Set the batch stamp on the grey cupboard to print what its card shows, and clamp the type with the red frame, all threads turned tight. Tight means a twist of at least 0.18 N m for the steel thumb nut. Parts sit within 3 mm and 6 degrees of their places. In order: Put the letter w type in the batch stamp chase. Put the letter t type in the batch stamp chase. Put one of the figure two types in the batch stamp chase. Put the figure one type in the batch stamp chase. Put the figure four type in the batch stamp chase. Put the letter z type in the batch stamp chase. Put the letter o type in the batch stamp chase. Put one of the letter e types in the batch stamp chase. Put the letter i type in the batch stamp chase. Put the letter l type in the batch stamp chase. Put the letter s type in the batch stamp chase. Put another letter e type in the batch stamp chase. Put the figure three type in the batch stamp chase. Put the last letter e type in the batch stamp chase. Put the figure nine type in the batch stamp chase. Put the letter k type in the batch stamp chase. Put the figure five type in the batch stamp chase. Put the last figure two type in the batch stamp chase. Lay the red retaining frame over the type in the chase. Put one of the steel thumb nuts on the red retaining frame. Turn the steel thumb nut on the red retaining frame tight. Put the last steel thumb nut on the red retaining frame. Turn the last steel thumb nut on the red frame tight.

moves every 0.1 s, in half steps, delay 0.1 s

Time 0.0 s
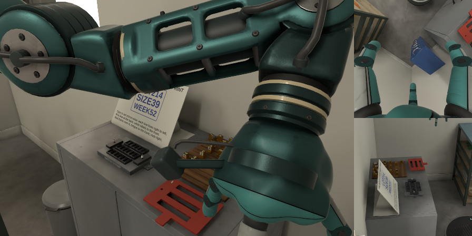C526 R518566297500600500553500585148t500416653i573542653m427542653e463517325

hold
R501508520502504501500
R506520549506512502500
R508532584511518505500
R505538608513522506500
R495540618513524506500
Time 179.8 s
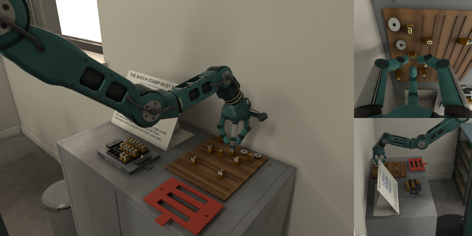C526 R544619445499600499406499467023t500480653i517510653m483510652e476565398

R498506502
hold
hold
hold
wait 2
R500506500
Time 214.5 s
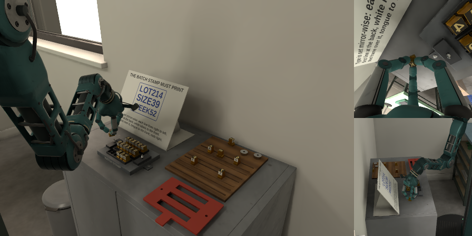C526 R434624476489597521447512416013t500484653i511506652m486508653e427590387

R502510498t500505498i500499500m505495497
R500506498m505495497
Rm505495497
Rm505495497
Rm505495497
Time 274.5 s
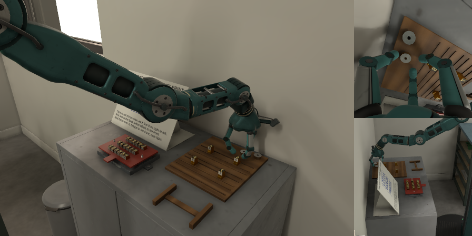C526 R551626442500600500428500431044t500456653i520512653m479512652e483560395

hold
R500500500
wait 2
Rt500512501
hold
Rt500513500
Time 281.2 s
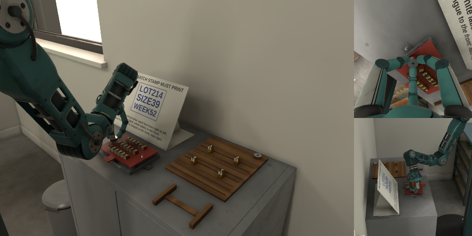C526 R440621459500600500593500463021t500481652i516509652m483510652e437586394

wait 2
R500502500t500503499i497497499m503498499
Rt500501500i499499500m501499500
Rt500499500i501500500m499500500
Rt500499500i501501500m499501500
Rt500498500
hold
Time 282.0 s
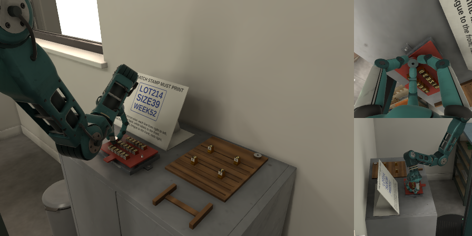C526 R440622459500600500593500463024t500480652i518510653m482510652e437586394

hold
R500494498
R500488500
R500484500
R500484500i501501500
R500488500
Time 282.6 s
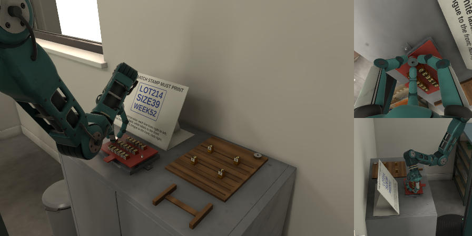C526 R440620459500600500593500463025t500479653i518510653m482511652e437586394

hold
hold
hold
R500500500500496500500t500505500i495497500m504498500
R500500500500492500500
R500500500500490500500t500505500i495497500m504498500
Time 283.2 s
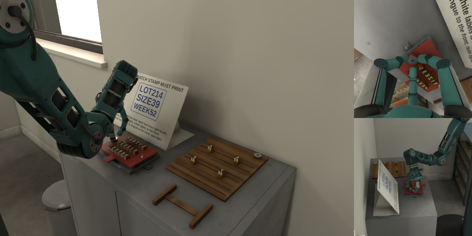C526 R440619459500600500593500464025t500480653i518511653m482510652e437586395

R500500500500490500500t500503499i496498498m503498499
R500500500500490500500t500508496i489494494m510494495
R500502500500492500500t500501499i497499499m502499499
R500510498t500505498i493496497m506496497
R500516498500506500500t500507497i491495495m508495495
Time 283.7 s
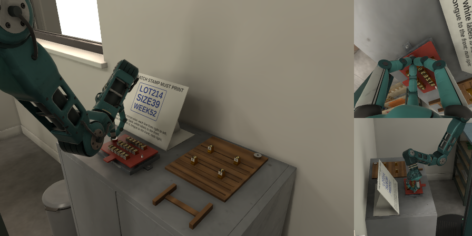C526 R440619459500600500596500471006t500488650i509505650m490506650e438585396

R500514498500546500500t500508496i490494494m510494494
R502508498498588500500t500495503i507504503m495503503
R504508499498612500500t500493504i507504504
R504508501500618498500t500491505
R502510500500620498500t500491505i505503503m495503503
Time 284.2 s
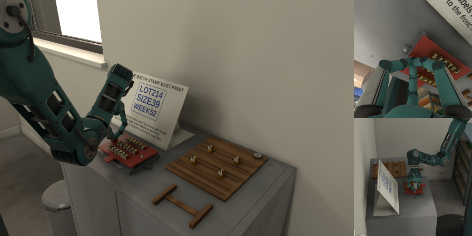C526 R440620459500600500571500429003t500490650i508505650m491505650e435588389

R502508500500612500500t500491505i506503503
R502502502500572500500t500490505m495503503
R502494502500522498500i506503503
R502494502500460498500t500490504m498501501
R502496502500412500500t500501499i502501501m501500500
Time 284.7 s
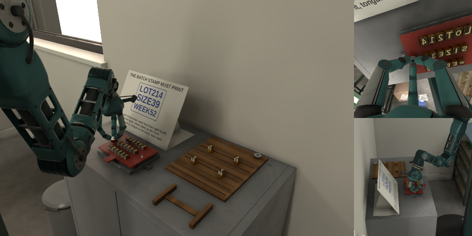C526 R440619459500600500506500400017t500482655i513508653m486508653e430591383

R502498500500388500500t500505497i499499499
R500498500500382500500i498499499
R500500500500384500500
R500500502500390502500t500502500
R500508502500430502500t500501500
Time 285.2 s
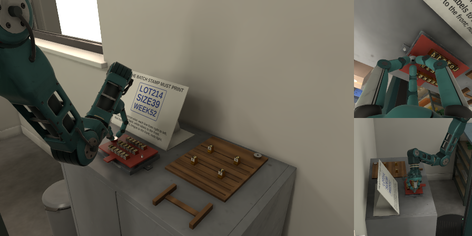C526 R440619459501600500577500436015t500484653i514508653m486508653e436587392

R502516502500480500500
R502514498500542500500
R500510498500590500500m501500500
R500510500498616500500
R500510502498620500500
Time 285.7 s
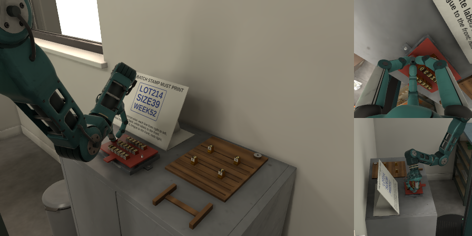C526 R440620459500600501589500454013t500485653i513508653m487507652e436587392

R500510500500620500500i499500500
R500508500502612500500
R500500502502574498500
R500492502502524498500
R500492502502462500500t500501500
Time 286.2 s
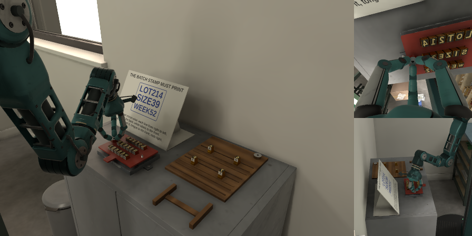C526 R440620459500600499507499400013t500485653i513508652m487507652e430591384

R500494500500412500500
R502498500500388500500
R502500500500384500500
R502500502500384500500t500499500
R500498502502390502500
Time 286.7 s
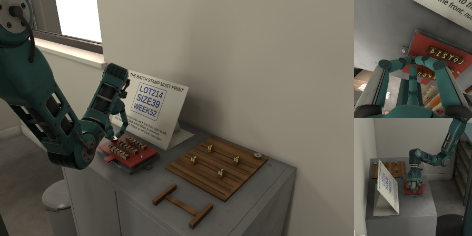C526 R440619459501600499570499428012t500486652i513507652m487507653e434588389

R500498502502430502500
R500500500500472502500
hold
hold
R500508500
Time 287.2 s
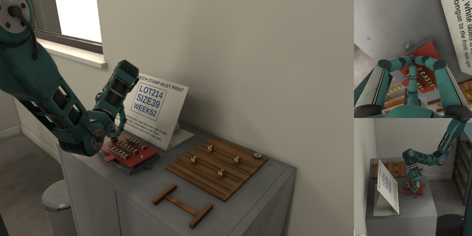C526 R440619459500600500596500474013t500485653i513507652m487507653e438585396

R500518500500510498500
R500516500500548498500
R500512498498590500500i502501501
R498512498498612502500
R498512498500618502500i502501502
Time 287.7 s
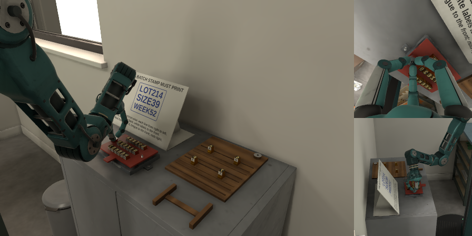C526 R440620459501600501588500453013t500485653i511507651m486508653e436587392

R498512498500620500500i502501502
R498510500500612500500i503502503m501499500
R498502500500572500500
R498494500500522500500
R498494500500460500500i503502502
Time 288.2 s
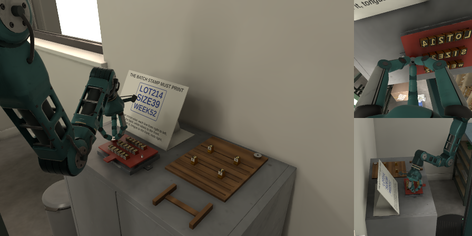C526 R440619459500600500507500400013t500485653i512507652m487508653e430591384

R500496500500412500500
R502498498500388500500i499500499
R502500500500384502500
R502500502502382502500
R499500504502390502500
